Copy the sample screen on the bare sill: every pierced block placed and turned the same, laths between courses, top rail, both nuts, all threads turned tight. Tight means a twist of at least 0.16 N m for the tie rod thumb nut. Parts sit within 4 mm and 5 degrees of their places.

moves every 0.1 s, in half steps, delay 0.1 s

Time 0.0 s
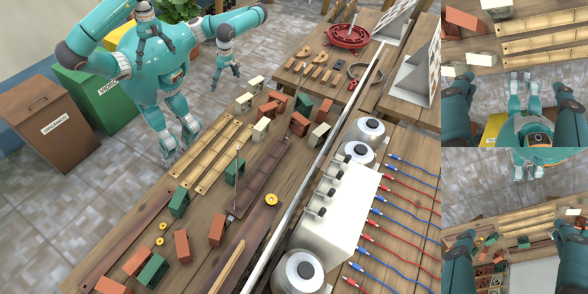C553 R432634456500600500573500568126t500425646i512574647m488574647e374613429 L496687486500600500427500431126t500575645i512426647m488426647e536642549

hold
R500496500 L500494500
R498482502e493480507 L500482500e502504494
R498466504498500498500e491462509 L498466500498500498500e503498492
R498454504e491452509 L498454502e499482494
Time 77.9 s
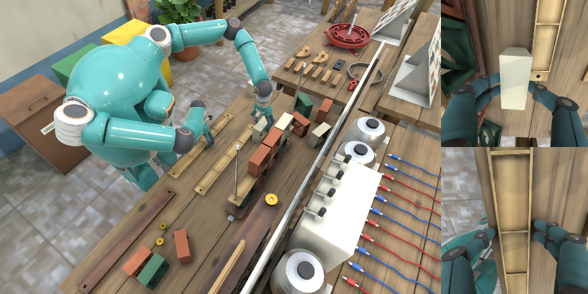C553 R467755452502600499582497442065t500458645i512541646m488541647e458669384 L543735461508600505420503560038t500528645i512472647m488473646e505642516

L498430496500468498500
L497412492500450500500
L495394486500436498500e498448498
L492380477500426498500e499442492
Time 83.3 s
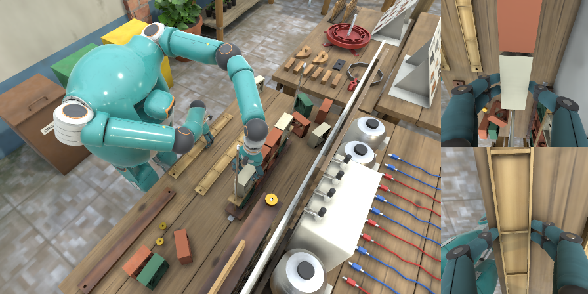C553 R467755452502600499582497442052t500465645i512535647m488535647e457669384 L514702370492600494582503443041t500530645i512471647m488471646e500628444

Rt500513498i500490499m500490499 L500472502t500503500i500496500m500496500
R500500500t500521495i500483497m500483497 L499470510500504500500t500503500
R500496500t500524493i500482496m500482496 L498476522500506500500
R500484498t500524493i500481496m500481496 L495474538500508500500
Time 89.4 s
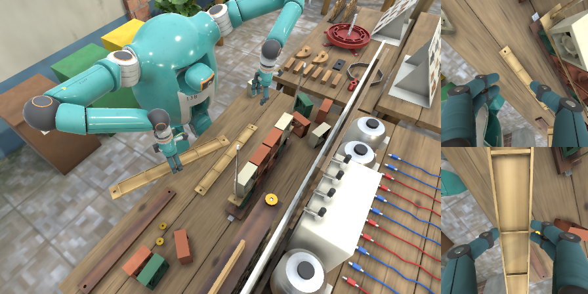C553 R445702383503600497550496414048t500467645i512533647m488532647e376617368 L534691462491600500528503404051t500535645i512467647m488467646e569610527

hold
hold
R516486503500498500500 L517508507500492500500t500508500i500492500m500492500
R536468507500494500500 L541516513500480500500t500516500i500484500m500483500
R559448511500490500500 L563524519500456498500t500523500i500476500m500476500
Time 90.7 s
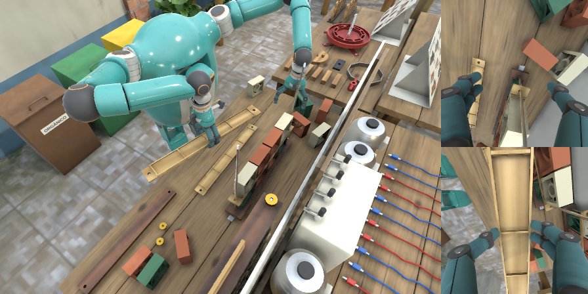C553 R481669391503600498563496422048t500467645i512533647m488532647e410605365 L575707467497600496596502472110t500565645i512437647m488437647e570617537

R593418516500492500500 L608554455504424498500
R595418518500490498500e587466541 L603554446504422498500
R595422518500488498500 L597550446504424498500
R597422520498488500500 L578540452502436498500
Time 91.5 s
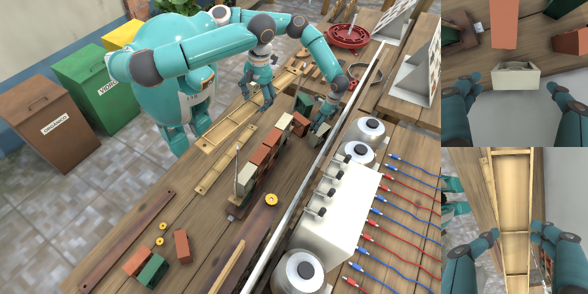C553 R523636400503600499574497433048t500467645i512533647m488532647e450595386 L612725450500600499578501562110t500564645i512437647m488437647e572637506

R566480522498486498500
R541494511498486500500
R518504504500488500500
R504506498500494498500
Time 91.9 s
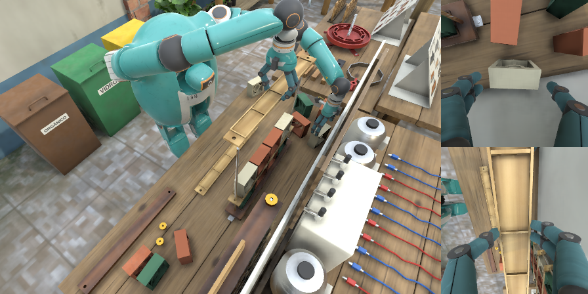C553 R537632404503600498581497441048t500467645i512533647m488532647e464596400 L613727449500600499576500565110t500564645i512437647m488437647e572638505

hold
hold
hold
R500504500 L500510500
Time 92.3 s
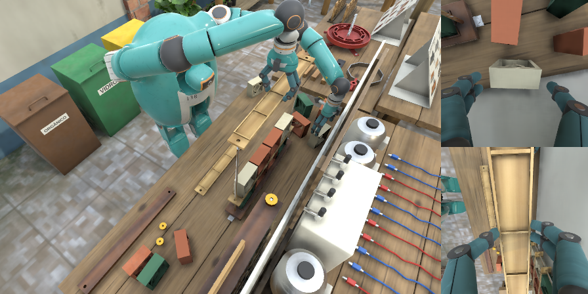C553 R538632404504600499582496443048t500467645i512533647m488532647e464596400 L613727449500600499576500565110t500564645i512437647m488437647e572638505

R498510498 L500520500
R498514498 L500526500
R500514500 L502528500500498500500
R500518500 L502528500
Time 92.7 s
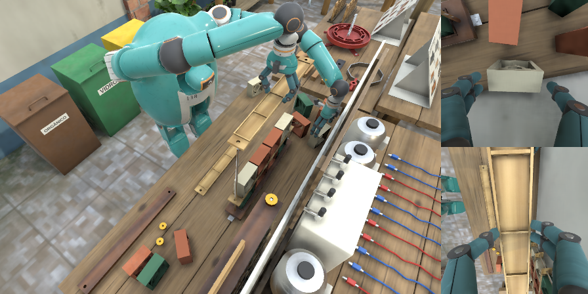C553 R538634404504600499582496443048t500467645i512533647m488532647e464597399 L613730449500600499576500565110t500564645i512437647m488437647e571640504

R500524500 L500526500
R500528500 L500520500
R500528500 L498516500
R500518500 L500508500
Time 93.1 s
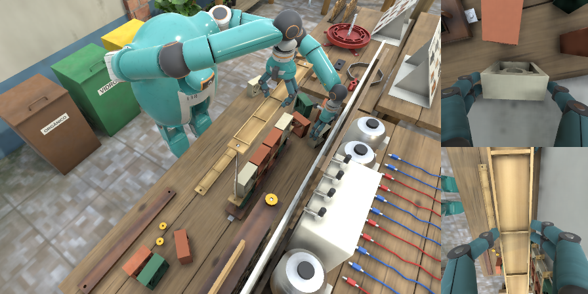C553 R538639404504600498582496443048t500467645i512533647m488532647e463599396 L613736449500600499576500565110t500564645i512437647m488437647e571644502

hold
hold
hold
R500520500
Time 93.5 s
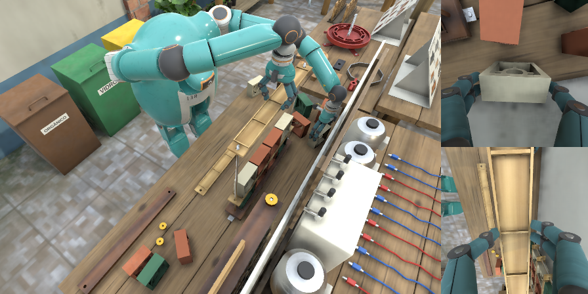C553 R538642404504600498582496443048t500467645i512533647m488532647e463600396 L613737449500600499576500565110t500564645i512437647m488437647e570645502

R500546500
R500572500e496524478
R500588500
R498600498 L500500500
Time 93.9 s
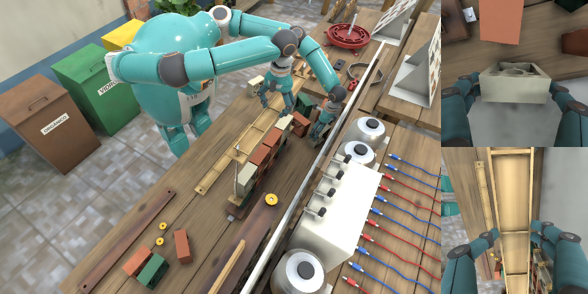C553 R538653404504600498582496443048t500467645i512533647m488532647e463603393 L613737449500600499576500565110t500564645i512437647m488437647e571645502

R498602498
R500602500500498500500
R500600502
R500598502
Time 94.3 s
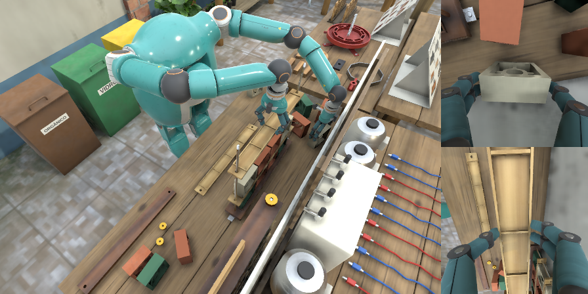C553 R538673404503600498582496443048t500467645i512533647m488532647e463613388 L613737449500600499576500565110t500564645i512437647m488437647e571645502

R500592500
R500572500
R500552500
R500534500
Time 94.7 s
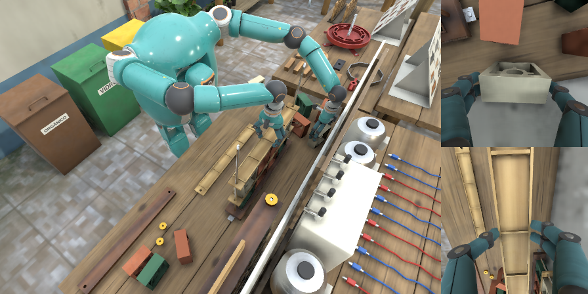C553 R538692404503600499582496443048t500467645i512533647m488532647e464623386 L613737449500600499576500565110t500564645i512437647m488437647e571645502

R500524500
R500512500
hold
hold
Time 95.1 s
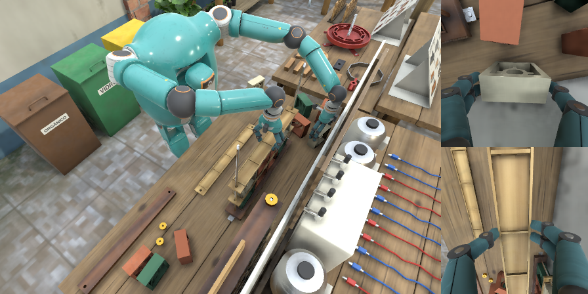C553 R538697404504600499582496443048t500467645i512533647m488532647e465627386 L613737449500600499576500565110t500564645i512437647m488437647e571645502

Rt500511498i500491499m500491499 Lt500492500i500507500m500507500
Rt500499500i500499500m500499500 L500502500t500489500i500511500m500511500
R500498498t500498500i500501500m500501500 Lt500490500
R500494500t500497500i500503500m500503500 L500504500t500498501i500501500m500501500
R500484500t500497500i500504500m500504500 Lt500489501i500506501m500507501
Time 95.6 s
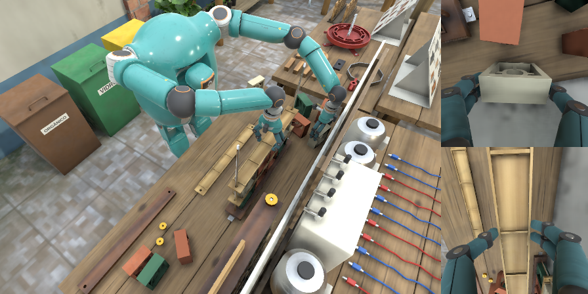C553 R538697404503600499582496443052t500465645i512534647m488534647e465626386 L613737449500600499576500565096t500558645i512444647m488444647e571645502

R498474500t500496500i500505500m500505500 Lt500478501i500514502m500515502
R486474495i500503500 L500500500t500476500i500516501m500517501
R471480490m500502500e476476480 L500494500t500474499i500520500m500520500
R451482482 L500474500t500475499
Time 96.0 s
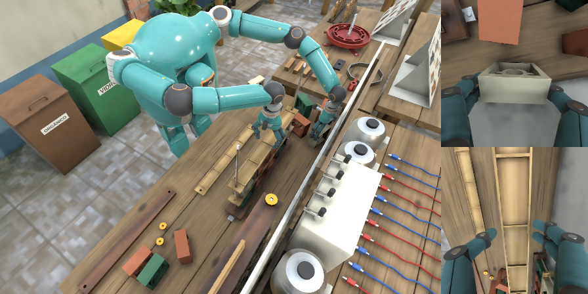C553 R536693403504600498582496444060t500461645i512538647m488538647e463624385 L613737450500600499576500565094t500556646i512444647m488444647e571645502

R434478476 L498450498500502500500m500520500
R412474471 L497426494500506498500
R397474465 L491416493500510500500e505440514
R387478460 L487408489500518500500
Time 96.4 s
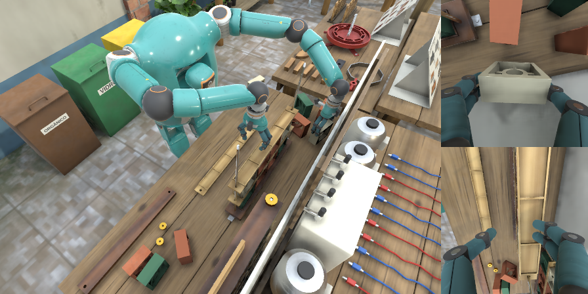C553 R520688398504600498582496444061t500461645i512538647m488538647e451618376 L613726449501600499578500563094t500556646i512444647m488445647e572639504

R383486460500498502500 L481406484500524500500
R379494462e385482464 L474404478500532500500
R379500462502498502500e382486472 L468400473500542502500
R385502464502498502500e385492482 L457396468500552502500
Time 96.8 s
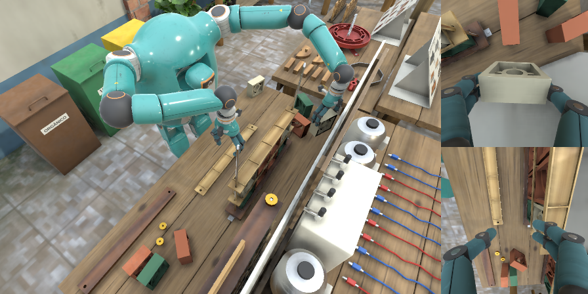C553 R495685389504600498583495444061t500461645i512538647m488538647e427613366 L608706445501600499589500546094t500556646i512444647m488445647e572626508

R394504467 L447394463502560500500
R422500475500498502500 L439394461500566500500
R447504484 L435406460500568500500
R475502492 L433416464500566500500
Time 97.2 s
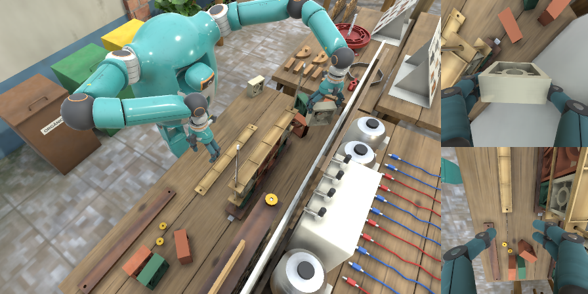C553 R475686383504600498584496446061t500461645i512538647m488538647e404612363 L596684438500600499600500502094t500556646i512444647m488445647e570615508

L429424466502564500500
L418434467502564502500
R500500500 L408440470500566502500
L394450475500566500500e485468487
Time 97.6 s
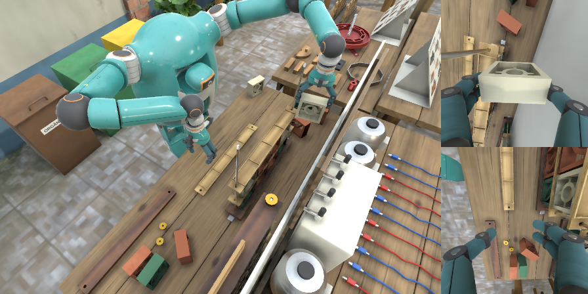C553 R473686382503600498584496446061t500461645i512538647m488538647e401612363 L579669430500600499589499454094t500556646i512444647m488445647e567608505

L381464480500564500500e485470485
L373484487500558502500e487480483
L374502493500552502500e490490479
L376518498500548500500e490494473
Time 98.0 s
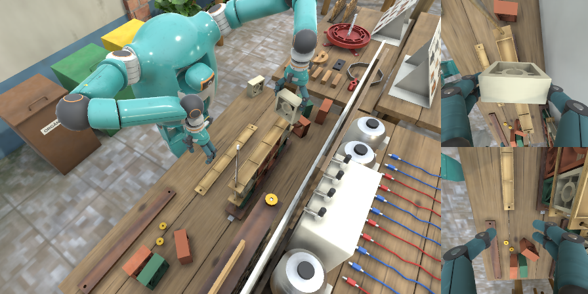C553 R473686382503600498584496446061t500461645i512538647m488538647e401612363 L554663427500600499559499419094t500556646i512444647m488445647e564603502

L381536502502542500500e491502465
L387548503502538502500e491510459
L396552501500536502500e488512455
L402564502500536502500e486520447
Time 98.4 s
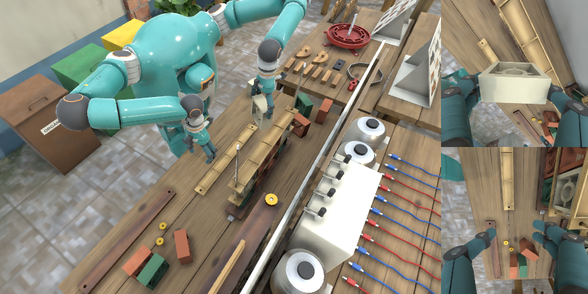C553 R473686382503600498584496446061t500461645i512538647m488538647e401612363 L529672427501600500531499405094t500556646i512444647m488445647e562602495

L404570500500536502500
L406578498500536500500
L408584496500538500500
L410590496500542502500
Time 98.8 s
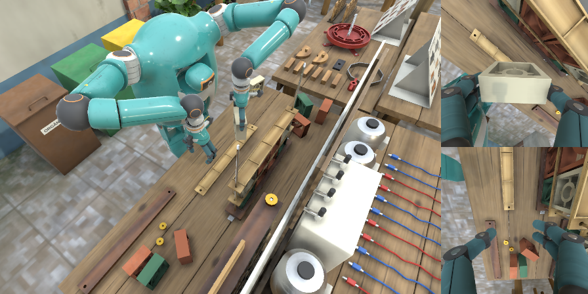C553 R473686382503600498584496446061t500461645i512538647m488538647e401612363 L508688426501600500504500400094t500556646i512444647m488445647e558608481

L412592495500542502500
L414596493500542500500e448558423
L418596491500542500500e442560429
L420598491500542500500e439568437
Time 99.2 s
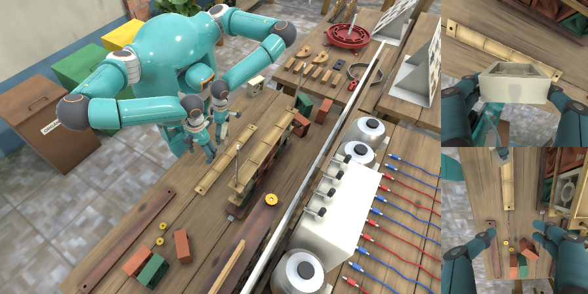C553 R473686382503600498584496446061t500461645i512538647m488538647e401612363 L489709425501600500473500404094t500556646i512444647m488445647e549621464

L425596490498540502500e438572445
L439582491498534502500e445562459
L454564494500526500500e456548472
L472542496500516500500e469532483
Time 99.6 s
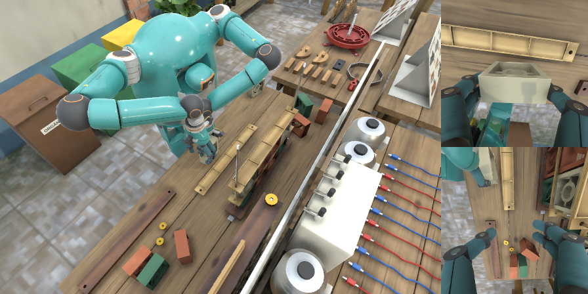C553 R473686382503600498584496446061t500461645i512538647m488538647e401613363 L475729423501600500448500415094t500556646i512444647m488445647e536635453

L486528499500508500500e485520493
hold
L500500500
L500498500
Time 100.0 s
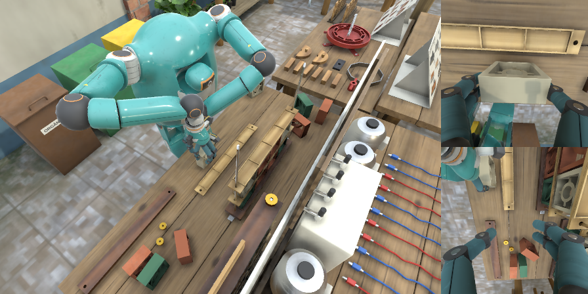C553 R473686382503600498584496446061t500461645i512538647m488538647e401612363 L472734422501600500443501418094t500556646i512444647m488445647e531640450

hold
L500498500
L500502500500500502500
L500508500
L500510500
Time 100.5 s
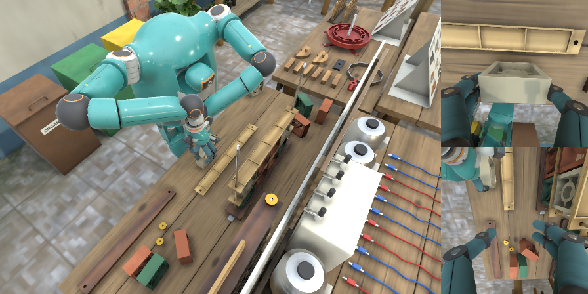C553 R473686382503600498584496446061t500461645i512538647m488538647e401612363 L472735422500600500443500418094t500556646i512444647m488445647e532641450

L500510500
L500508500
L500504500
L500500500
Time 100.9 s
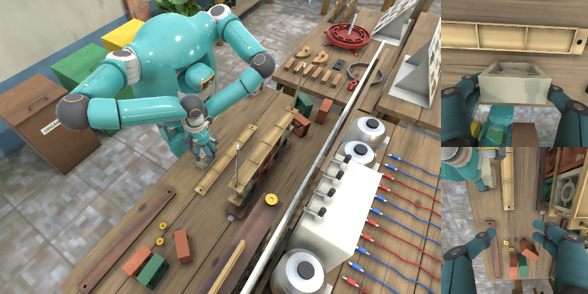C553 R473686382503600498584496446061t500461645i512538647m488538647e401612363 L472737422500600500443500418094t500556646i512444647m488445647e531643450

hold
L500498500
hold
L500500500t500481500i500515501m500515501
Rt500504500i500497500m500497500 Lt500494500i500505500m500505500
Rt500502500i500498500m500498500 L500498500t500501500i500499500m500499500
Rt500505499i500496499m500496499 Lt500502500i500498500m500498500
R500500500500502500500t500501500i500499500m500499500 L500492500t500503500i500497500m500497500
R499504506500518500500 L502478500t500504500i500496500m500496500
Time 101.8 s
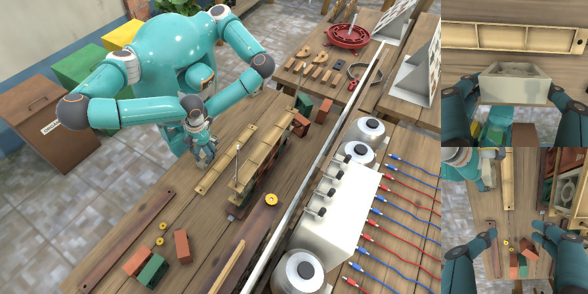C553 R473686382503600498584496446057t500463645i512536647m488537647e401612363 L472738422500600500443500418097t500557646i512443647m488443647e531643450

R501512512500540500500 L504462502500498500500t500509500i500490500m500491500
R500524522498566500500t500499500e520500500 L513452511500494500500t500509500i500493500
R499532532498586502500e530500499 L526450522500490502500i500495500
R500542544498598502500e540508497 L549454540502484502500
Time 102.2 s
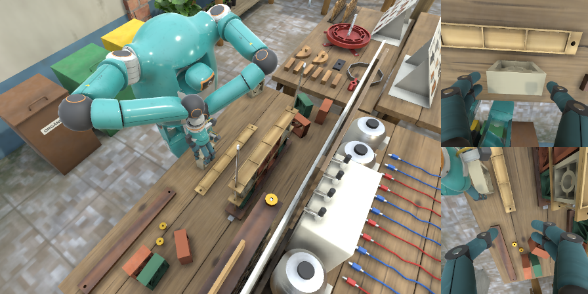C553 R473689385502600497565497424055t500464645i512536647m488536647e403613363 L473731423500600500445500417114t500566646i512434647m488435647e534638451

R500550552500600502500e546516498 L567460558502480500500
R500550552500604502500e548520498 L586468571502474500500
R500550550500606502500e546524498 L596478580502470502500
R500550550502606502500e544528500 L601486585504468502500
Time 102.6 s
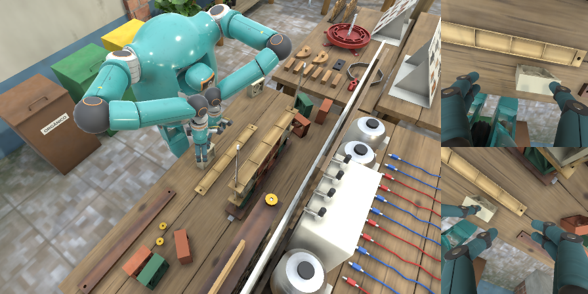C553 R473698395498600497498497400056t500463645i512536647m488536647e412615363 L487722435499600500457499410118t500569646i512433647m488433647e548630463

R500546546502606502500e536528501 L603490585502466500500
R498544544502608502500e532532501 L601498587504466500500
R498544544502608502500e528534498 L601500589504464502500
R498544546502606500500e524538500 L599502589502464502500e544482650
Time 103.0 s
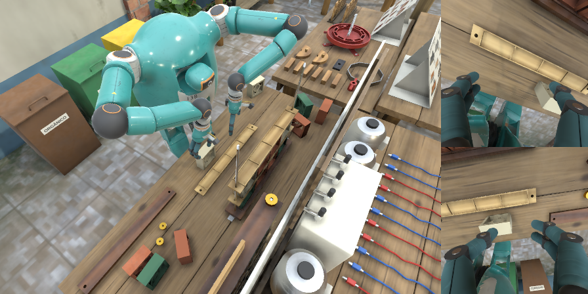C553 R473709405495600502427498431056t500463645i512536647m488536647e421622362 L509720453498600500481500402118t500569646i512433647m488433647e566625488

R500544546502606500500e520542500 L599504591502464502500e527480655
R500546548504606500500e518546502 L594506596502462502500e508482661
R498550548504604500500 L588508602502462502500e493486660
R498542544502590498500 L579508607502464502500e475486658
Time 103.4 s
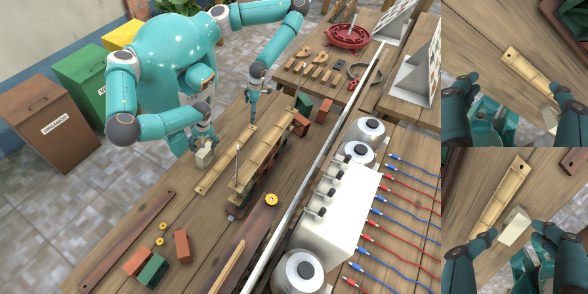C553 R472719415498600508400497502056t500463645i512536647m488536647e426631362 L530721473495600500509501400118t500569646i512433647m488433647e572621522

R497534536502572498500 L571512612502464502500e459488651
R500524524500548498500 L556512619502464500500
R499520514500526500500 L540512626502466500500
R499510506500510500500 L523512628500470502500
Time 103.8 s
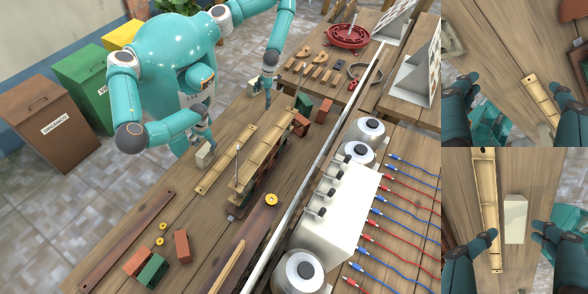C553 R472726423503600509415498553056t500463645i512536647m488536647e428640363 L546723498493600499535502406118t500569646i512433647m488433647e564618555

L509512629500474502500
L495510626500476500500
L486508619502480500500
L481508607502484502500
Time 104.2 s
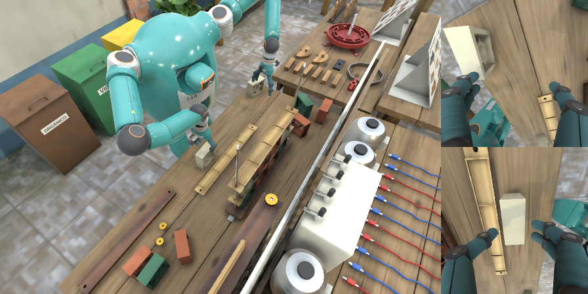C553 R472728424503600509418498557056t500463645i512536647m488536647e428642363 L548726526492600497554502416118t500569646i512433647m488433647e544614579

L478508592500486502500
L483508561500490500500e463478513
L489508533e492484497
L497506512
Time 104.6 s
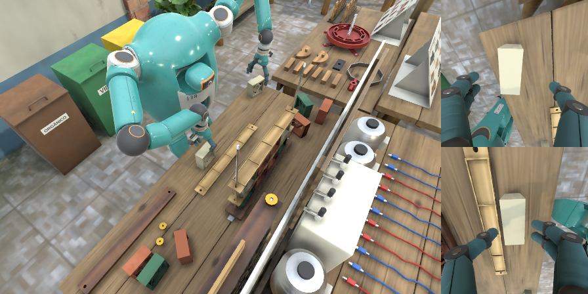C553 R472728424503600509418498557056t500463645i512536647m488536647e428642363 L544727545492600497562503422118t500569646i512433647m488433647e530608587

hold
R500502500 L500502500
hold
hold
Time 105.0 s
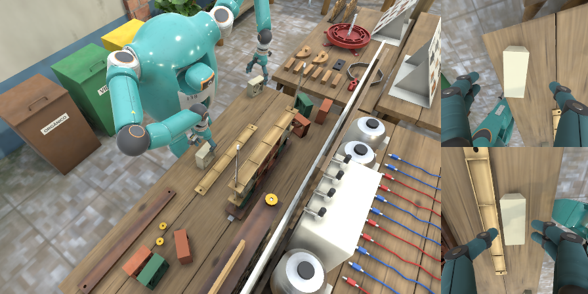C553 R472728424503600509418498557056t500463645i512536647m488536647e428642363 L543728547492600497562503422118t500569646i512433647m488433647e531608587

hold
R500510500500502500500 Lt500492500i500506500m500507500
R502520500 L500502500t500488500i500511500m500511500
R502526500 L500504500t500489500m500511500
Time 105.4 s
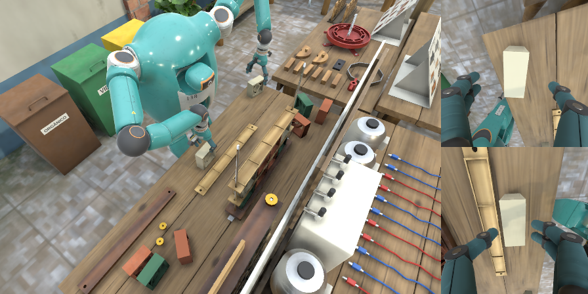C553 R472729424503600509418498557056t500463645i512536647m488536647e428643363 L543728547492600497562503422116t500567646i512434647m488434647e531608587

R500526500 L500504500t500493499i500510499m500511499
R500522500 L500510500t500495500i500511500m500511500
R500514500 L500516500t500496500i500511500m500511500
L502522500t500494500i500512500m500512500e532506481
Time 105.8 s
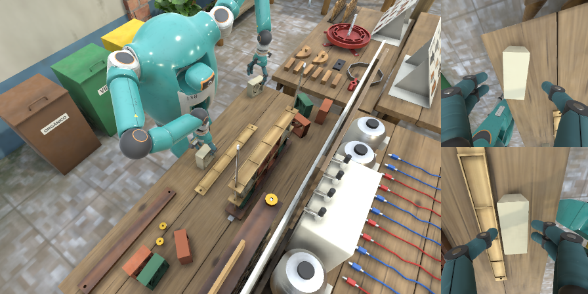C553 R473734424503600509418497558056t500463645i512536647m488536647e428647364 L543730547492600497562503422088t500555646i512449647m488450647e532608586

R500502500 L500526500t500493500i500512500m500512500e538506475
L500522500t500492500i500510500m500505500e532508479
L500514500t500491500i500505500m500505500
L500506500t500491500i500503500m500503500
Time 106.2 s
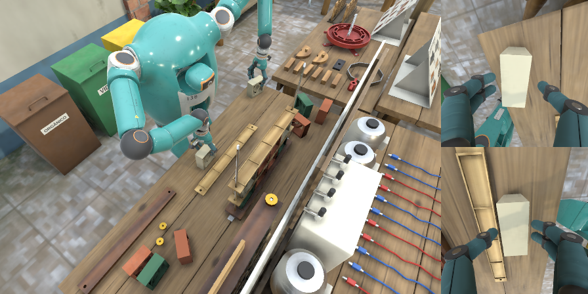C553 R473735424503600509418497558056t500463645i512536647m488536647e429648364 L543735547492600497562503422069t500547646i512462647m488461647e539610582

Lt500491500
Lt500499500i500504500m500504500
Lt500493499i500509499m500509499
Lt500494500i500505500m500505500
